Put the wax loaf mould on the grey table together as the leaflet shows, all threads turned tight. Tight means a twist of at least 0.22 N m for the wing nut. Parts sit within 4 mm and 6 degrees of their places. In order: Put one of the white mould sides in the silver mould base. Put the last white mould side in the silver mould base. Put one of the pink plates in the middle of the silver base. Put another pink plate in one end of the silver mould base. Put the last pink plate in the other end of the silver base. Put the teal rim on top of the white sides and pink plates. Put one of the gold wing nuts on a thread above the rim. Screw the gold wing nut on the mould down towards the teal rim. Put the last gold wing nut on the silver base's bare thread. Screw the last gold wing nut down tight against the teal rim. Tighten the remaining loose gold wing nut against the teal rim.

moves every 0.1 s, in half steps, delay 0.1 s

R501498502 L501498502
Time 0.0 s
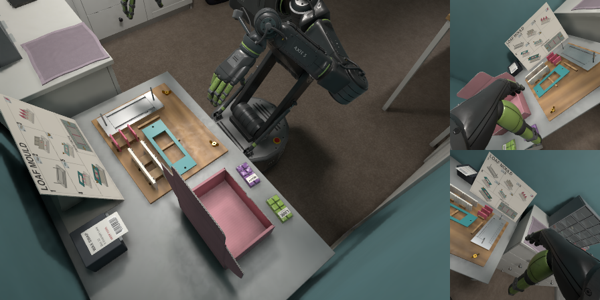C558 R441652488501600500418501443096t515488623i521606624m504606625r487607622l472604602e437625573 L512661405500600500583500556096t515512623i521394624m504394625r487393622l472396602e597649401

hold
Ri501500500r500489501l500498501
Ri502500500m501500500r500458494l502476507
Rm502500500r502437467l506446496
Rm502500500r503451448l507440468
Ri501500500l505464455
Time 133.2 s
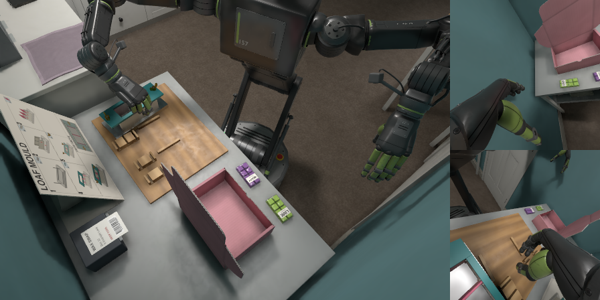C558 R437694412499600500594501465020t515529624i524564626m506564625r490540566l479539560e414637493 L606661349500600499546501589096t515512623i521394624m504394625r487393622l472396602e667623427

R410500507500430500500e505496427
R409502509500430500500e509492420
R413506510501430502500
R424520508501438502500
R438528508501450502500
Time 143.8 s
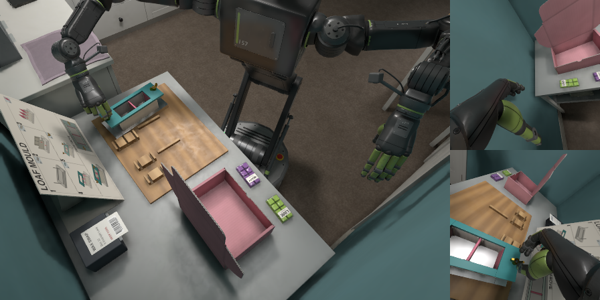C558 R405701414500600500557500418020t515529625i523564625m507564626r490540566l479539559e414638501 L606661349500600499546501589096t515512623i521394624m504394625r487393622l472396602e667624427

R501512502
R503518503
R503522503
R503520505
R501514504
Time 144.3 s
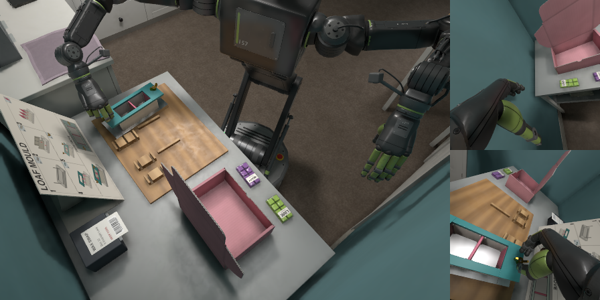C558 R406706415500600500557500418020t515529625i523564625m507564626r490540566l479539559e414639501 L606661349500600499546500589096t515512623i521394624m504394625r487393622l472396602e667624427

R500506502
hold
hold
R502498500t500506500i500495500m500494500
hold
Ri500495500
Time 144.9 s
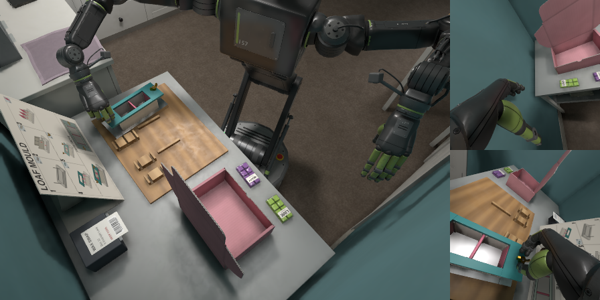C558 R406707415500600500557500418015t515532625i523562625m507561626r490540566l479539559e414639501 L606661349500600499546500589096t515512623i521394624m504394625r487393622l472396602e667624427

Rt501510497i500497499m499496498l500500499
R500498500500504500500t502516495i499495498m499494497r500500497l500500497
R500498500500520500500t501512495i499497498m499495497l501500497
R502498499500538500500t501510497m500494498r500500497
R502500499500556500500t500505499i500501501m500495498r500500497l501501498e508494537
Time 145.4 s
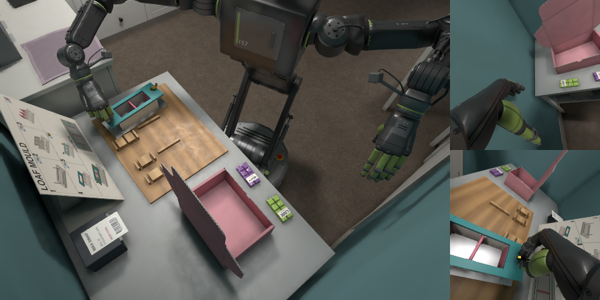C558 R406707415500600500552500415006t515536624i523555624m506559625r491540563l479539557e414639502 L606661349500600499546501589096t515512623i521394624m504394625r487393622l472396602e667624427

R502502499502568500500l500501498
R502504499500570500500r499501499
R500504500498568500500t503506498
R500502500500566500500t504508497i500499499r500501499
R500502500500566500500t504509497r500501498l500501499
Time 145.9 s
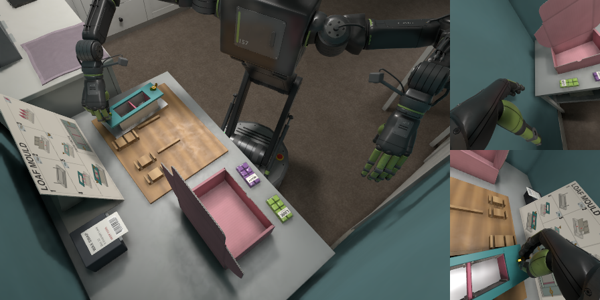C558 R406707415500600500491500400007t513536624i523556624m506560625r490541561l479540555e416638511 L606661349500600499546501589096t515512623i521394624m504394625r487393622l472396602e667623427

R500502500500568500500t504508498m499493497l500501498
R498502500500574500500t504510498i500499500m499492497r500501498
R499502498500580500500t504510497i500498500m499490496
R499502498500584502500t504511497
R498502500500586502500t504512496i500498499r500501499l500500499
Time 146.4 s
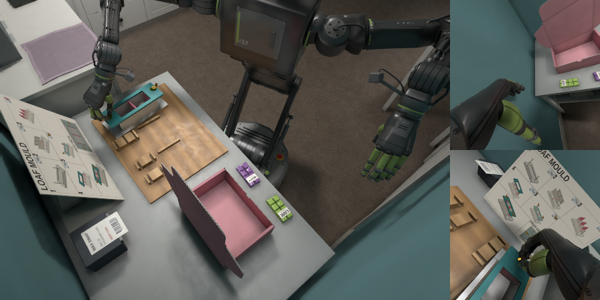C558 R406707414501600500437501422004t514538624i523555624m506560625r490542558l479541553e416638508 L606661349500600499546501589096t515512623i521394624m504394625r487393622l472396602e667623427

R496502499500586500500t503508497i500499500m500492497r499501498
R496502501502586500500t503505499i500502501m500494498l500501499
R496502501502588500500t502503499i500503501e498496415
R498502501502586500500t502502500i501503501m500495498
R497502503502586500500t503502500i501503501r500499502l501499501
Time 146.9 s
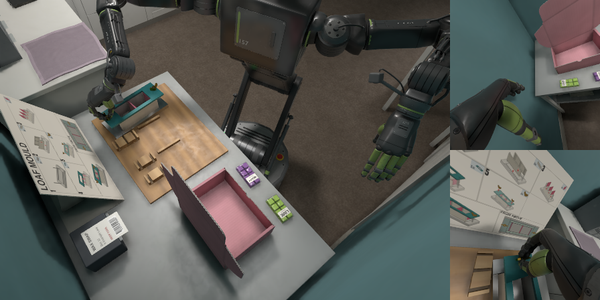C558 R406707414500600500401500489005t514537624i523555624m506560626r490543556l478542551e414638490 L606661349500600499546501589096t515512623i521394624m504394625r487393622l472396602e667623427

R497502503502586500500t503502500m499496499r500499503l501499502e510504426
R499502506500586500500r500499503l501499503
R500502508500586498500i500501500m499495498r500499503l500499503
R503504511502574499500t509504499m499495498r500499503l500499503
R501498504500490500500
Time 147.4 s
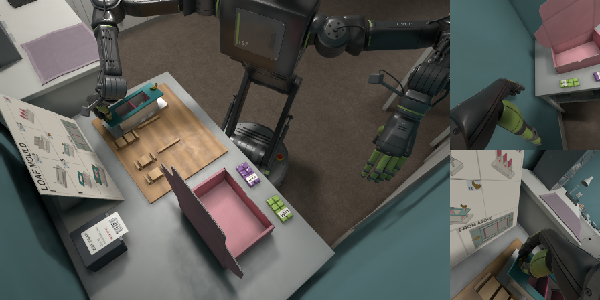C558 R404707413499600499426500567012t502533624i524558625m509563627r490541561l478540555e417640470 L606661349500600500546500589096t515512623i521394624m504394625r487393622l472396602e667623427

Rt514503501r500500502
Rl501500501
hold
hold
R501498502500472500500
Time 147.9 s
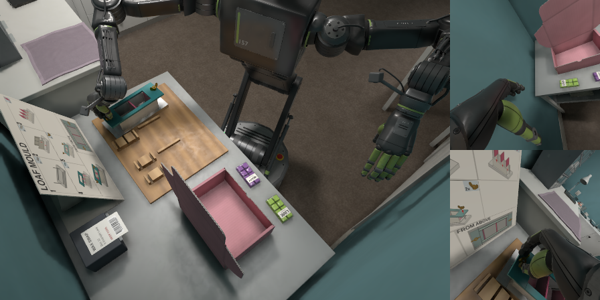C558 R404707413499600499418500557013t504532624i524558625m508562627r490541563l479540557e416640473 L606661349500600499546500589096t515512623i521394624m504394625r487393622l472396602e667623427

R501498502500440500500t511503500i500501500m499497498r500500501l500500501e491490545
R499498504500428500500t510499500i500504500m499500499r500500502
R498498501500428500500t507497500i500505500m499503499l500500502
R498498500500426500500i500505501r500500502
R500496500500430500500t504498500r500499501
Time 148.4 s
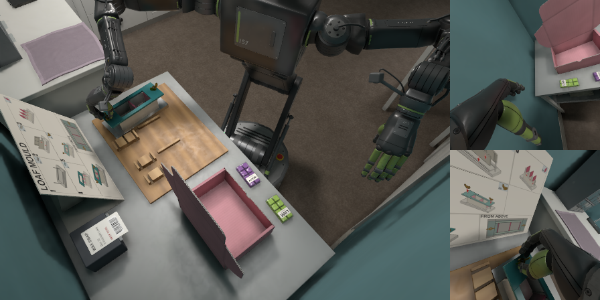C558 R404707414500600499401500512016t512530624i524562625m507562625r490541565l478540558e414639484 L606661349500600499546500589096t515512623i521394624m504394625r487393622l472396602e667623427

R500490502500456500500i500501500l501499501
R500478502t501495500i500505500m500505500
R502460500498498500500t500486500i500515500m500515500e502484509
R504442501500498500500e501476513
R510424500500488500500
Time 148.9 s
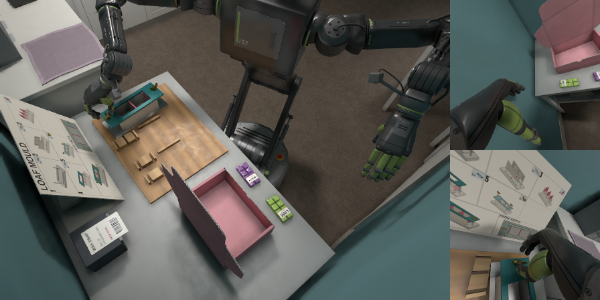C558 R404701413500600498403500477039t515520625i524574626m507574625r490540566l479539560e414636495 L606661349500600499546500589096t515512623i521394624m504394625r487393622l472396602e667623427

R521416499500474500500
R534424496500458500500
R545442494500444500500
R551464492500434498500
R553480492500432498500
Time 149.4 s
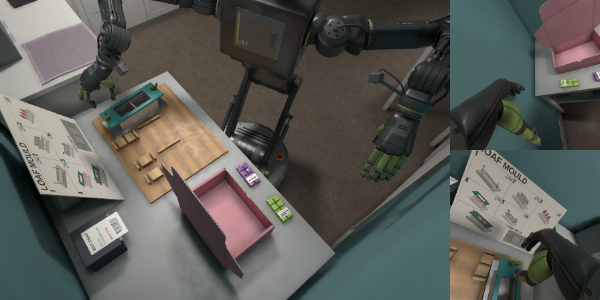C558 R411683412500600499414499450049t515515624i524579626m507579625r490540566l479539560e415633501 L606661349500600499546501589096t515512623i521394624m504394625r487393622l472396602e667623427

R549490493500438500500
R542496496500446500500
R528500496500462500500
R517500498500478500500
R508500500500490500500
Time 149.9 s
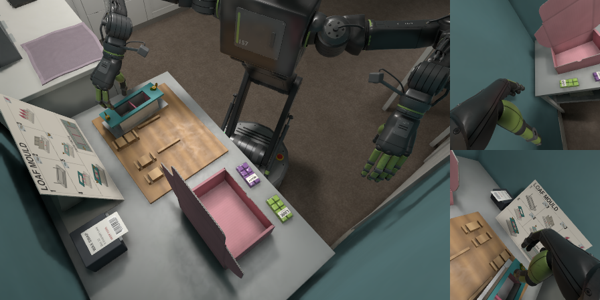C558 R424681411501600499452500412049t515515624i524579626m507579625r490540566l479539560e416635508 L606661349500600499546501589096t515512623i521394624m504394625r487393622l472396602e667623427

hold
hold
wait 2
R498500500
hold
hold
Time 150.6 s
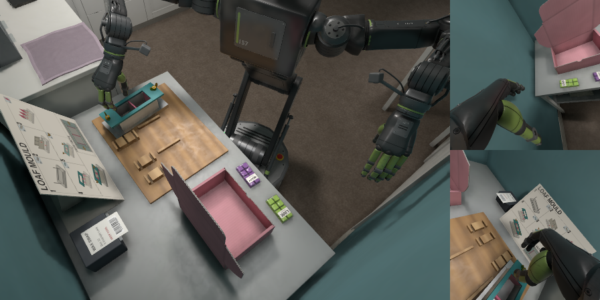C558 R424681410501600499454500411049t515515624i524579626m507579625r490540566l479539560e416635508 L606661349500600499546501589096t515512623i521394624m504394625r487393622l472396602e667623427

hold
hold
hold
hold
hold
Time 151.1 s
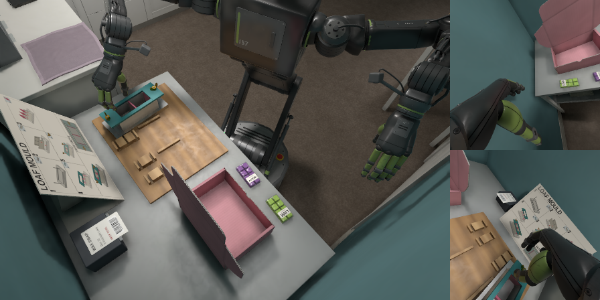C558 R424681410501600499454500411049t515515624i524579626m507579625r490540566l479539560e416635508 L606661349500600499546501589096t515512623i521394624m504394625r487393622l472396602e667623427

hold
hold
hold
hold
hold
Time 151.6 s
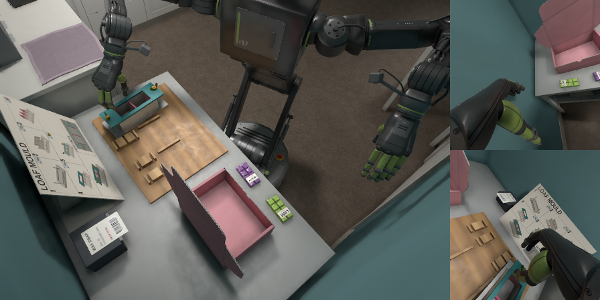C558 R424681410501600499454500411049t515515624i524579626m507579625r490540566l479539560e416635508 L606661349500600499546501589096t515512623i521394624m504394625r487393622l472396602e667623427

done
